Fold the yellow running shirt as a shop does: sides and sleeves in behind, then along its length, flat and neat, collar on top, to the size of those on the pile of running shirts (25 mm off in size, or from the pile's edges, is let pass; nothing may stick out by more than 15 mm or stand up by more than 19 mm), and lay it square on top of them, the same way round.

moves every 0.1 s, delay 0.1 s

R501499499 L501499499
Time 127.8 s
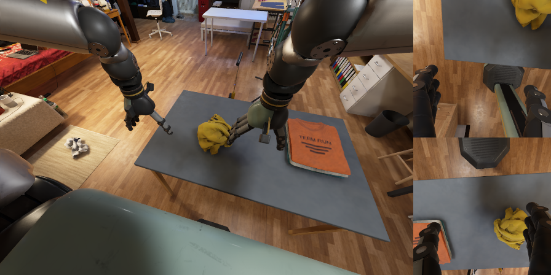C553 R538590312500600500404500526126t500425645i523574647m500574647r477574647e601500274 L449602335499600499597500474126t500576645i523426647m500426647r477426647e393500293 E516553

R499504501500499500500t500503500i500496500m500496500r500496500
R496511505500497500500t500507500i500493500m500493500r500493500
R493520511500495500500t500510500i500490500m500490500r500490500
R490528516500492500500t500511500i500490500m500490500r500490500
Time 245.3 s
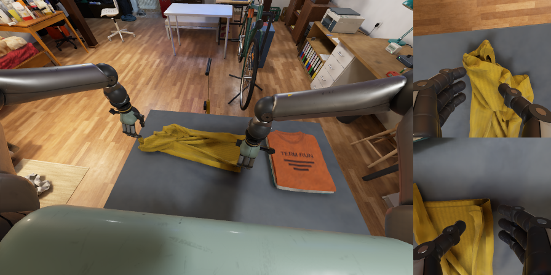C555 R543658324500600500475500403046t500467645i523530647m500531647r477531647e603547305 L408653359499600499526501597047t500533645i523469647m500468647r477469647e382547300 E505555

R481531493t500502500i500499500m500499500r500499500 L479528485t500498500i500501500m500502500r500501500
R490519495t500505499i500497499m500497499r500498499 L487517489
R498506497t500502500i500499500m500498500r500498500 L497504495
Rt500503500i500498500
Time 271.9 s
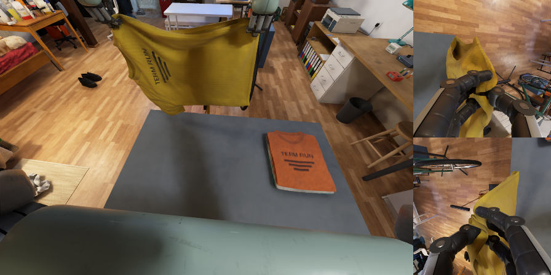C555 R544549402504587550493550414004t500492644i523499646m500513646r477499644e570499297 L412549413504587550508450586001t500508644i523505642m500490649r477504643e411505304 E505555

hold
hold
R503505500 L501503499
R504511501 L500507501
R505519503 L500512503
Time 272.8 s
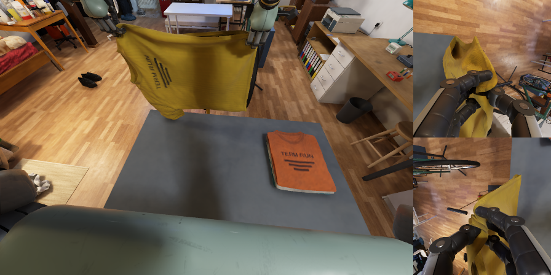C555 R546562404504587550493550414004t500492644i523499646m500513646r477499644e574503299 L411558415504587549507450587001t500508644i523505642m500490649r477504643e408509305 E505555

R503523485498500500500 L500519484498500500500
R503522483498500500500 L501519482498500500500
R503522482498500501500 L501520481498500500500
R503521481497500501500 L501520480498500500500
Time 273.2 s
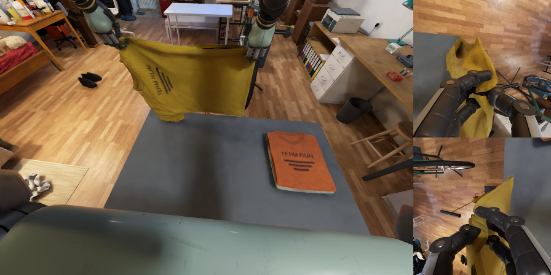C555 R547573399504588548493548412004t500492644i523499646m500513646r477499644e582506300 L411567409503588547508453588001t500508644i523505642m500490649r477504643e400512302 E505555

R503520480497500500500 L501520480497500500500e486505492
R502520479498500500500 L501519479
R502520479498500501500 L501518479498500500500
R502519479497500501500 L501519478497500500500
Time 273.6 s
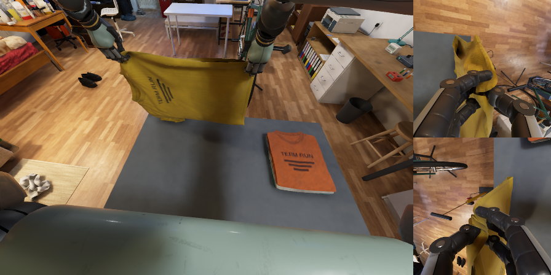C555 R548583390503590544493544411004t500492644i523500646m500513646r477499644e590509299 L411578400503590544507456589001t500508644i523505642m500490649r477504643e389516296 E505555

R502518479 L501519478
R502518480498500500500 L501518479498500500500
R501518479498500500500 L501517478498500500500
R501517478497500500500 L501517477497500500500
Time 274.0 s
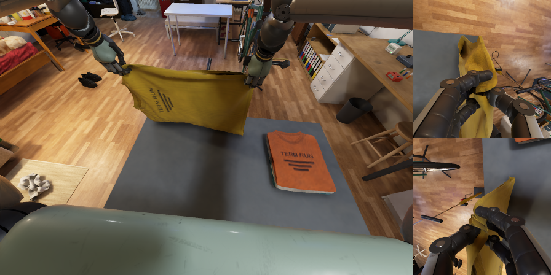C555 R548592381503591541493541409004t500492644i523500646m500513646r477499644e596511298 L412587391503591541507459591001t500508644i523505642m500490649r477504643e383520292 E505555

R502517478497500500500e505503499 L501517477497500500500
R502516478497500500500 L501517477497500500500
R501516478497500501500 L501516477498500501500
R501516478 L501516477498500501500
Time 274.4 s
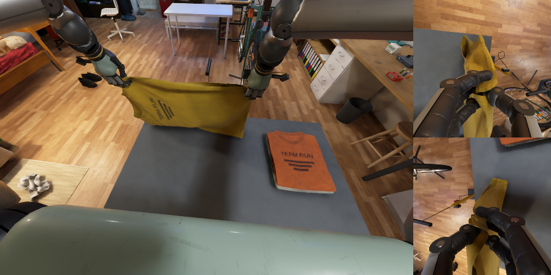C555 R548598373503593538493538408004t500492644i523500646m500513646r477499644e598512297 L412594382503593537508462592001t500508644i523505642m500490649r477504643e379523289 E505555

R502516478498500500500 L501516477497500500500
R501516478497500500500 L501515477497500500500
R501516477497500500500 L500516477497500500500
R501515477497500500500 L500516477e493505492
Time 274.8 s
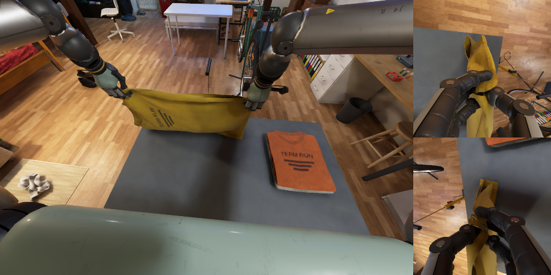C555 R548606364503594534493534406004t500492644i523500646m500513646r477499644e602515297 L412601372503594534508466594001t500508644i523505642m500490649r477504643e374527285 E505555

R501515478 L501516476498500500500
R502515478498500501500 L501515476497500500500
R502515477497501501500 L500516476497500501500
R502515477497500500500 L501515477498500501500
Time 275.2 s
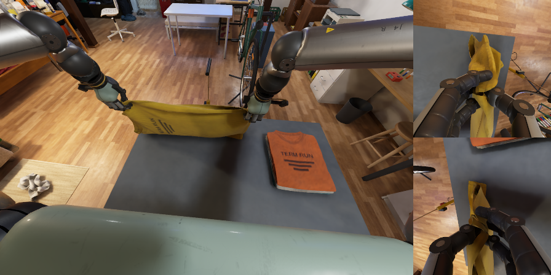C555 R548613355502595531493531405004t500492644i523500646m500513646r477499644e605518296 L412609363502595530508470595001t500508644i523505642m500490649r477504643e371530281 E505555

R501516477497500500500 L501516476497500500500
R501515477497500501500e503505500 L500515476497500500500
R501514477497500501500 L500515476497500500500
R501514477498500500500 L501515475
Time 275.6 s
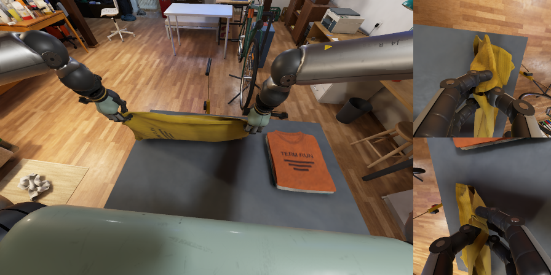C555 R548621344502596526492526404004t500492644i523500646m500513646r477499644e608521296 L412617351502597526508474596001t500508644i523505642m500490649r477504643e367536275 E505555

R501515476498500500500 L501515476498500500500
R502514476497500500500 L501514476497500500500
R502514477 L501514476497500501500
R502514477498500501500 L501514476498500501500
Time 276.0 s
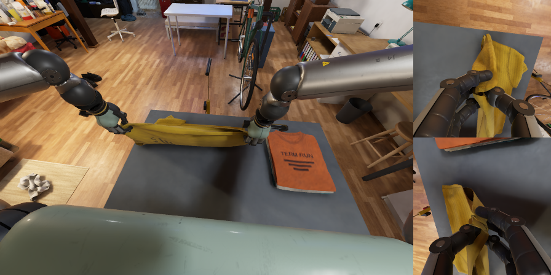C555 R549627335502597523493523403004t500492643i523500646m500513646r477499644e609523296 L412623342502597523508477597001t500508644i523505642m500490649r477504643e364539272 E505555

R502513476497500501500 L501514475498500500500
R501512476497500500500e502504501 L501513475497500500500
R501513476497500500500e500505502 L501513475497500500500
R501513476e501507502 L501514475497500500500
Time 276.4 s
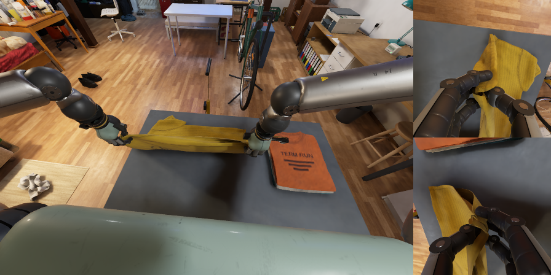C555 R549634324501598519492519402004t500492643i523500646m500513646r477499644e610527297 L412630331502598519508481598001t500508644i523505642m500490649r477504643e362544267 E505555

R502513476498500500500 L501514475
R502513476497500500500 L501513476498500500500
R502512476497500501500 L501513477497500501500
R502510481498500501500 L501511480
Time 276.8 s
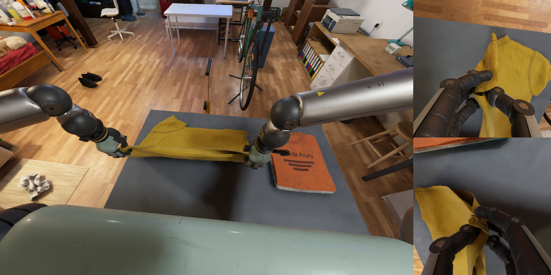C555 R549639315501599516493516402004t500492643i523500646m500513646r477499644e611530298 L413636322501599516508484598000t500508644i523505642m500490649r477504643e360548263 E505555

R502507486498500500500 L501507485499500500500
R501503493 L501503492
L501500497499500500500
hold
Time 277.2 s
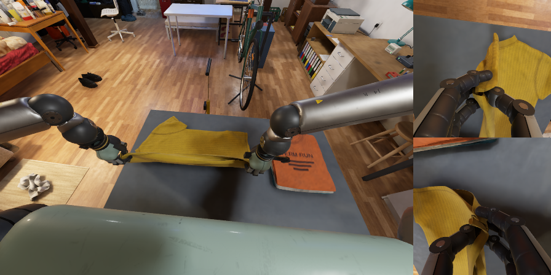C555 R549642311501599514492514401004t500492643i523500646m500514646r477499644e611532298 L413639317501599514508486599000t500508644i523505642m500490649r477504643e359550260 E505555

hold
hold
R501499498
L500499499
L499499500
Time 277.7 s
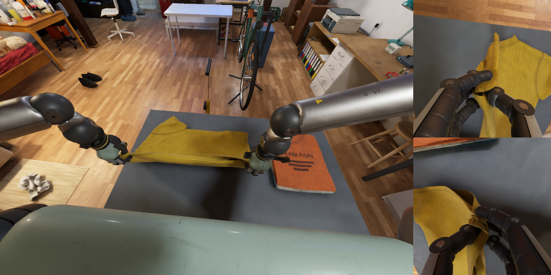C555 R549642311501599514492514401004t500492643i523500646m500514646r477499644e611532298 L413639317501599513508487599000t500508644i523505642m500490649r477504643e360549261 E505555

hold
hold
hold
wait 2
R501501502 L501500503
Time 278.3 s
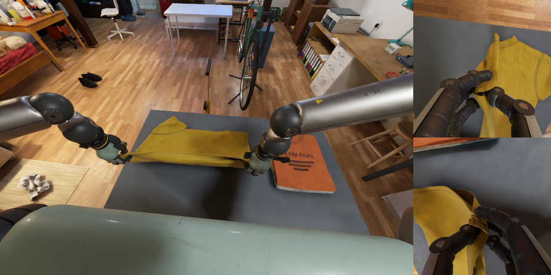C555 R549642311501599514492514401004t500492643i523500646m500514646r477499644e611532298 L413639317501599513508487599000t500508644i523505642m500490649r477504643e360550261 E505555

R501502506499500500500 L502501508499500500500
R502504509498500501500 L502503513498500500500
R502505512497500501500 L502504517497500501500
R502506513497500500500 L503505518497500501500
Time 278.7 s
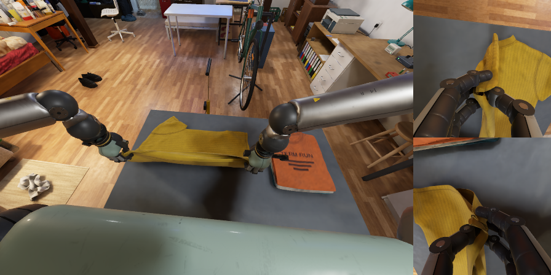C555 R550643313501599512492512401004t500492643i523500646m500514646r477499644e612533298 L413640321501599512508488599000t500508644i523505642m500490649r477504643e361548266 E505555

R502505514497500500500 L503505518497500500500
R502506513497500501500e496502503 L502506516497500500500
R502507513497500501500 L502506516498500500500
R503508514498500500500 L502507516498500500500
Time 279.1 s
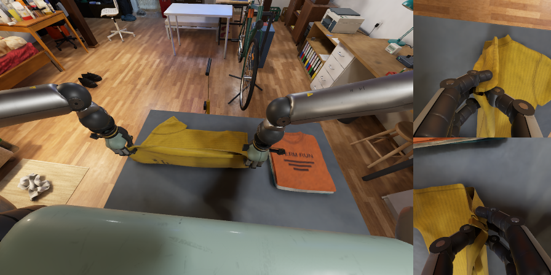C555 R550646319500600507492507401004t500492643i523500646m500514646r477499644e610535299 L414643328500600506508494599000t500508643i523505642m500490649r477504643e365544276 E505555

R502509514498500500500 L503508517498500500500
R502509514497500500500 L503509516497500501500
R503509514497501501500 L502508516497500501500
R502508510 L502506512498500500500
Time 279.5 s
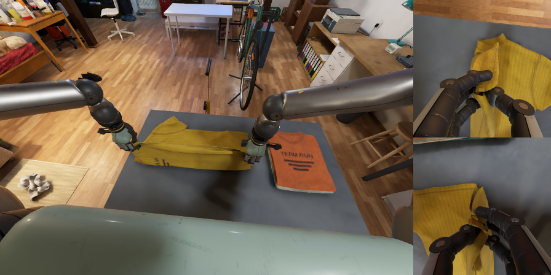C555 R551650326500600502493502400004t500492643i523500646m500514646r477499644e608537302 L414647336500600502508498600000t500508643i523505642m500490649r477504643e371543285 E505555

R502505507499500500500 L502504508
L501502503500500500500
R500499500
hold
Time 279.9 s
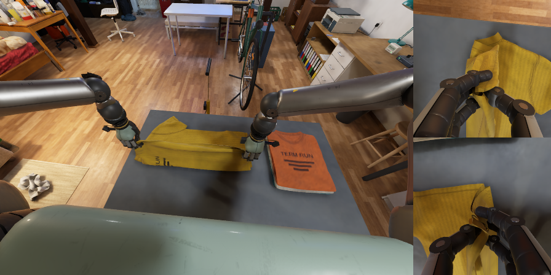C555 R551653329500600500492500400004t500492643i523500646m500514646r477499644e606539302 L415650340500600500508500600000t500508643i523505642m500490649r477504643e374543290 E505555

R501500499
hold
hold
R500499500
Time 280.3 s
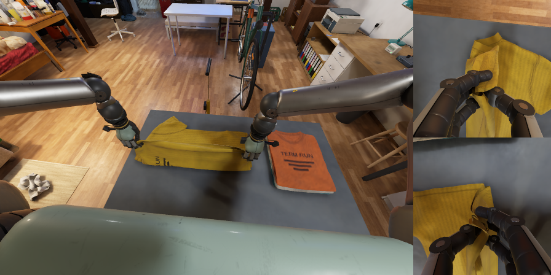C555 R551653330500600500492500400004t500492643i523500646m500514646r477499644e606539303 L415650340500600500508500600000t500508643i523505642m500490649r477504643e374543290 E505555

hold
hold
hold
hold
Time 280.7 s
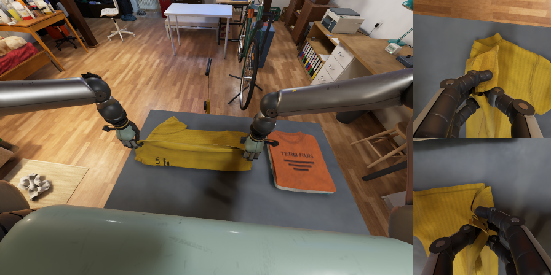C555 R551653330500600500492500400004t500492643i523500646m500514646r477499644e606539303 L415650340500600500508500600000t500508643i523505642m500490649r477504643e374543290 E505555

hold
hold
hold
hold
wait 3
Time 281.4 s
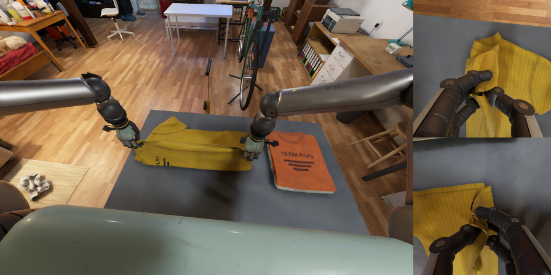C555 R551653330500600500492500400004t500492643i523500646m500514646r477499644e606539303 L415650340500600500508500600000t500508643i523505642m500490649r477504643e374543290 E505555

hold
R501502497 L500501497
R500505495 L500505494e498507499
R500508492 L500509491e496512497
R500511490 L499512489
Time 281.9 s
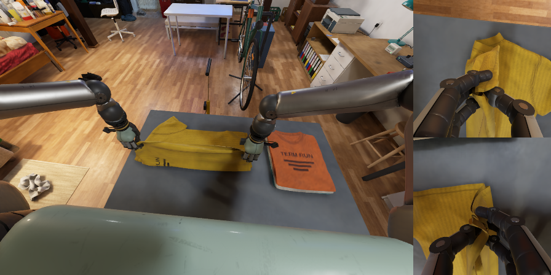C555 R550655329500600500492500400004t500492643i523500646m500514646r477499644e606541303 L414652339500600500508500600000t500508643i523505642m500490649r477504643e373545289 E505555

R500512489e502515500 L499513487
R500511488e506519498 L500511487
R500510488 L500511486
R501510488 L500511487e497511496
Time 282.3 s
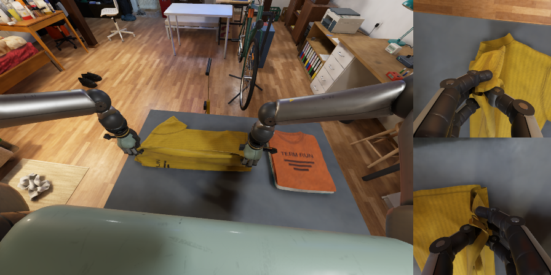C555 R550660324500600500492500400004t500492643i523500646m500514646r477499644e608545303 L414657334500600500508500600000t500508643i523505642m500490649r477504643e371549287 E505555

R500510487 L499511486
R499510487 L499510485
R499510487 L499510486
R500510486 L499510485
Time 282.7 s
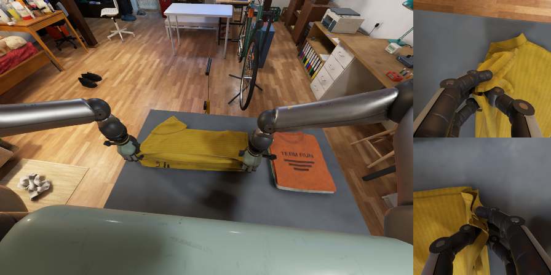C555 R550664319500600500492500400004t500492643i523500646m500514646r477499644e608549303 L414662328500600500508500600000t500508643i523505642m500490649r477504643e369552284 E505555

R500509486 L499510485
R500509487 L500510485
R500509486501500500500 L500509485
R500508486503500500500 L499508484
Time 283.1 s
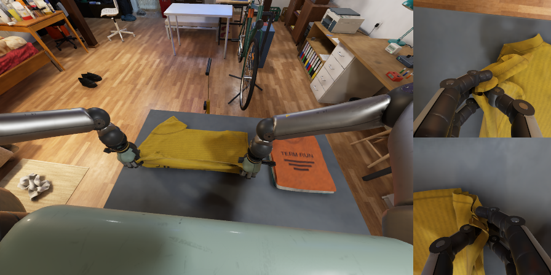C555 R549669313500600501492501400004t500492643i523500646m500514646r477499644e609554303 L413668321500600500508500600000t500508643i523505642m500490649r477504643e367555280 E505555

R500507486503500500500 L499507484
R500507485503500500500 L499508484
R499507485504500500500e503513497 L499508484
R499507486503500500500e505517495 L500507484e497507492
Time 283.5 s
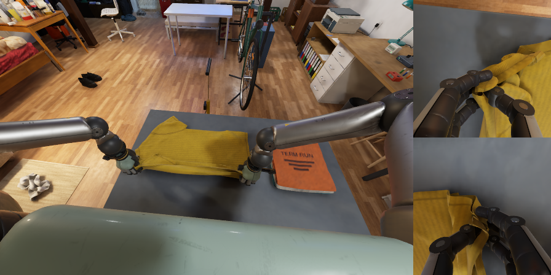C555 R549672307500600506492506400004t500492643i523500646m500514646r477499644e610558302 L412672315500600500508500600000t500508643i523505642m500490649r477504643e366556277 E505555

R500506489502500500500e505513496 L500505486
R500503492502500500500 L499503490
R500501495 L500501496
R501500498 L500500498
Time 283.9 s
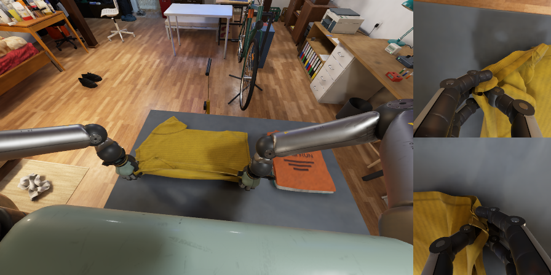C555 R549675304500600508492508401004t500492643i523500646m500514646r477499644e610562301 L412674311500600500508500600000t500508643i523505642m500490649r477504643e364559274 E505555

hold
hold
hold
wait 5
R500499496 L500498495
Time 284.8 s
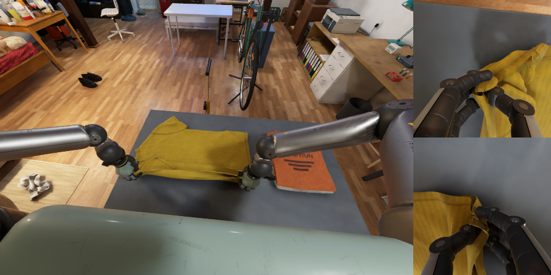C555 R549675304501600508492508401004t500492643i523500646m500514646r477499644e610562301 L412674311500600500508500600000t500508643i523505642m500490649r477504643e364559274 E505555

R500499492499500500500 L500498491
R500499489497500500500 L499498486
R500499487496500500500 L498498483
R500499485496500501500 L498498481
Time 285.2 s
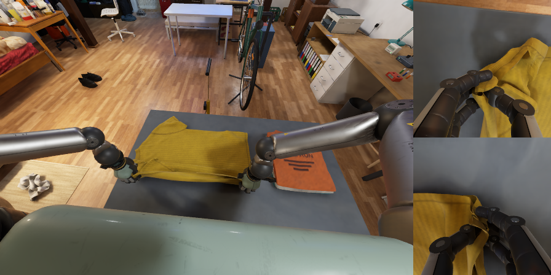C555 R548675301501600505492505400004t500492643i523500646m500514646r477499644e610562301 L412673306500600500508500600000t500508643i523505642m500490649r477504643e363559272 E505555

R499499485496500501500 L498499481
R499500485 L498499481
R499500485498500500500 L498500481
R500501485 L499501481
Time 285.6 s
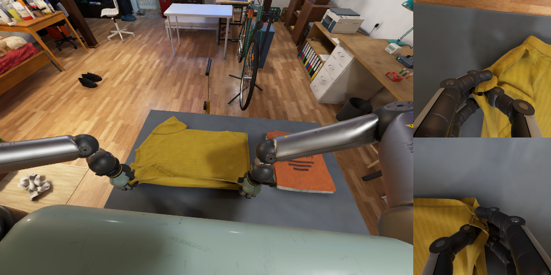C555 R548675294500600501492501400004t500492643i523500646m500514646r477499644e611563301 L411673298500600500508500600000t500508643i523505642m500490649r477504643e361559265 E505555

R500501485 L499501481
R500502485 L499502481
R500501485 L499502482
R500501488 L500501485
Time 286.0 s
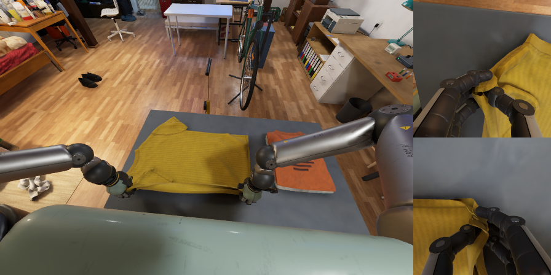C555 R547675288500600500492500400004t500492643i523500646m500514646r477499644e610565301 L410674291500600500508500600000t500508643i523505642m500490649r477504643e359559259 E505555

R500501491 L499501489
hold
L501499498
hold
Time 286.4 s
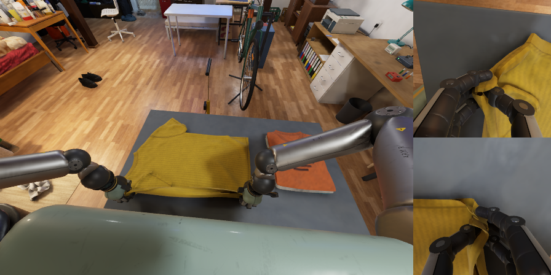C555 R547676285500600500492500400004t500492643i523500646m500514646r477499644e610567301 L410675287500600500508500600000t500508643i523505642m500490649r477504643e359558256 E505555

hold
hold
L500499499
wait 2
R501499500501500500500 L501498501501500500500
R501498501502500500500 L501497503502500500500
R502497503502500500500 L501495505504500500500
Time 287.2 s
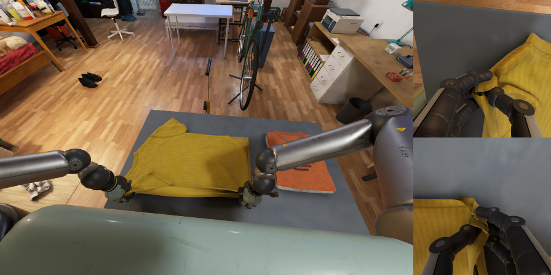C555 R547676286500600500492500400004t500492643i523500646m500514646r477499644e610567301 L410675287500600500508500600000t500508643i523505642m500490649r477504643e359558256 E505555

R502496505503500500500 L501494507505500499500
R501496506503500500500 L501495508505500499500
R501497505503501500500 L502496509505500500500
R501499505503501500500 L502497509505500500500
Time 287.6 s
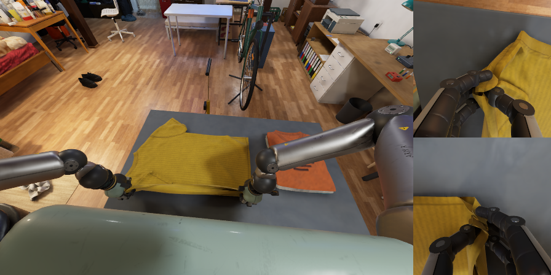C555 R547674288500600504493504400004t500492643i523500646m500514646r477499644e610566301 L410673291501600507508493599000t500508643i523505642m500490649r477504643e358558253 E505555

R502500506503500500500e498497501 L501499509504500500500
R502501505503500500500 L501500509504499500500
R501501505503500500500 L502501509504500499500
R501502505 L502502509504500499500
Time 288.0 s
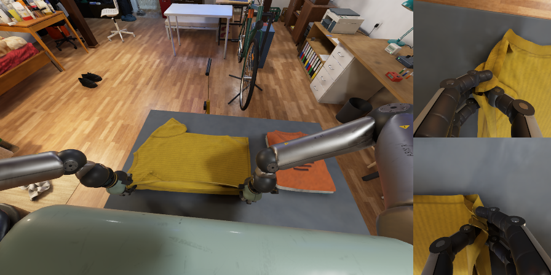C555 R548674291500600508492508401004t500492643i523500646m500514646r477499644e610565301 L410672296500599513508487599000t500508643i523506642m500490649r477504643e358558252 E505555

R501503505501500500500 L501503508
R502503505 L501504508
R501504504 L502504508501500500500
R501504503 L502504506
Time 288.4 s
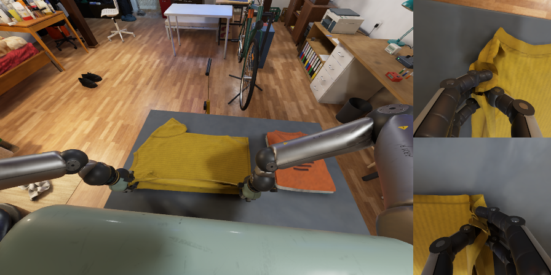C555 R548676294501600510492510401004t500492643i523500646m500514646r477499644e610565301 L411674300501599516508484598000t500508643i523506642m500490649r477504643e358558255 E505555

R501503502 L501503503
hold
hold
hold
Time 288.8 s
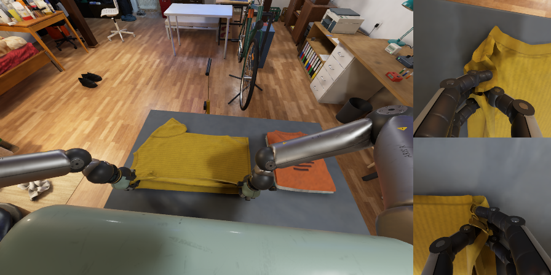C555 R548677295500600510492510401004t500492643i523500646m500514646r477499644e610566301 L411676302501599517508483598000t500508643i523506642m500490649r477504643e359559257 E505555

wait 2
L500499500
L500499499
R501500498499500500500 L500500497498500501500
R501501497498500500500 L500501494496500501500
R501501496497500500500 L500501494495500500500
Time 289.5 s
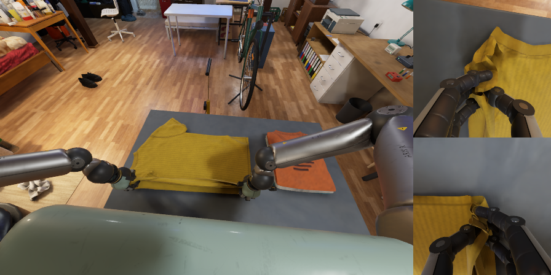C555 R548677295501600509492509401004t500492643i523500646m500514646r477499644e610566301 L411676301501599515508485599000t500508643i523506642m500490649r477504643e359559258 E505555

R500501496497500500500 L500501494495500500500
R500501496497500500500 L500500494496500501500
R501501496497500501500 L500500494496500501500
L501500496
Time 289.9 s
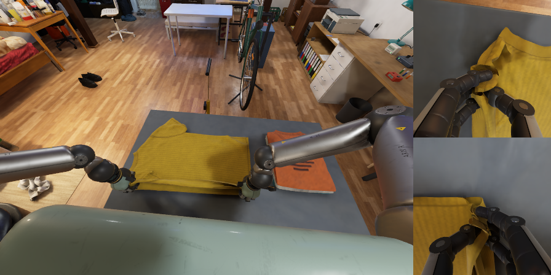C555 R548678293501600504492504400004t500492643i523500646m500514646r477499644e610566301 L411677298500600508508492599000t500508643i523506642m500490649r477504643e360559260 E505555

hold
hold
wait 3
L501500500
hold
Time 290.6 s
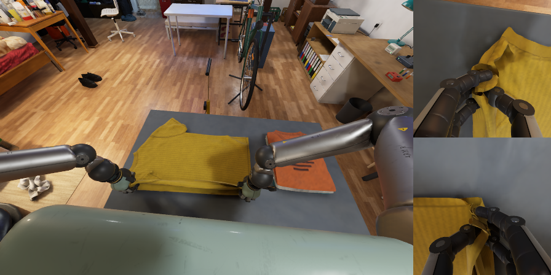C555 R548678293500600503492503400004t500492643i523500646m500514646r477499644e610566300 L411677298500600507508493599000t500508643i523506642m500490649r477504643e360560261 E505555

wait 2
Rt500511494i500496497m500493497r500500499 Lt500489494i500497501m500514494r500499500
Rt500496499i500511500m500503499r500514502 Lt500504499i500483504m500500497r500485503
Rt500481501i500520500m500513500r500525502 Lt500519501i500470504m500485497r500474503
Rt500476502i500524501m500515500r500528502 Lt500524502i500474503m500485498r500471503
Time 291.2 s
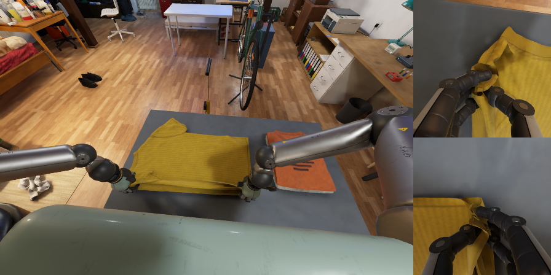C555 R548678293500600503492503400005t500492643i523501646m500515646r477501644e610566300 L411677298500600507508493599001t500508643i523502643m500489649r477501644e360560262 E505555

Rt500476502i500522501m500514501r500523501 Lt500524502i500479501m500481499r500476501
Rt500487501i500516501r500513501 Lt500514501i500487500m500489500r500486500
Ri500509500m500503500r500505500 Lt500506500r500494500
Rt500499500i500504500
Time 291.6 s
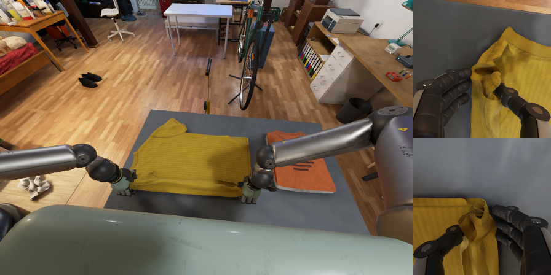C555 R548678293500600503492503400043t500469645i523528647m500530647r477530647e610566300 L411677298500600507508493599043t500531645i523473646m500471647r477471647e360560261 E505555

hold
hold
R501493500 L500493499499500500500
R501486500499500500500 L500486500498500500500
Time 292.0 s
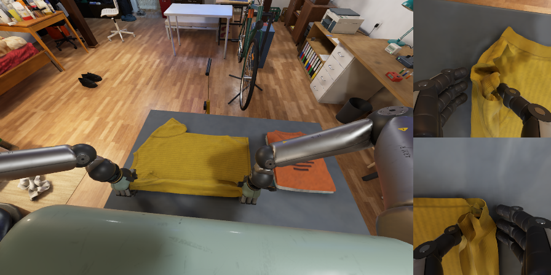C555 R548678293500600503492503400044t500468645i523530647m500530646r477530647e610566300 L411677298500600506508494599044t500532645i523470646m500470647r477470647e360560261 E505555

R503479501498500500500 L500479502497500500500
R504474505498500500500 L498474503496500501500
R507473510 L497473508496500501500
R510476513499500500500 L496476512
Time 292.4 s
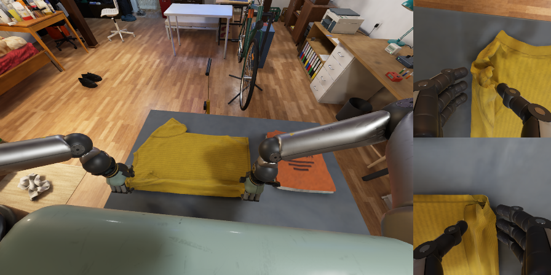C555 R549668295500600501492501400044t500468645i523530647m500530646r477530647e612560300 L410667300500600502508498600044t500532645i523470646m500470647r477470647e359558260 E505555

R511478516e510479493 L495478515
R513480518e509479493 L494479516499500501500
R513482519 L494481517
R513483519 L494482517
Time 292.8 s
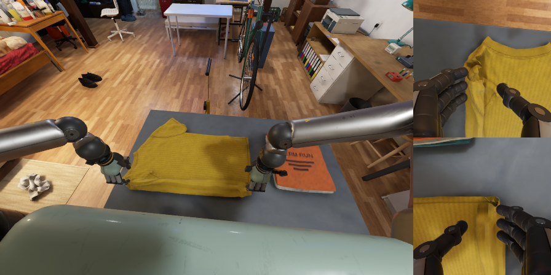C555 R555658303500600500492500400044t500468645i523530647m500530646r477530647e618550296 L407657308500600500508500600044t500532645i523470646m500470647r477470647e360556262 E505555

R513483519 L494482517
R513482520 L494482518
R514482520 L494482517
R513483519 L494483517
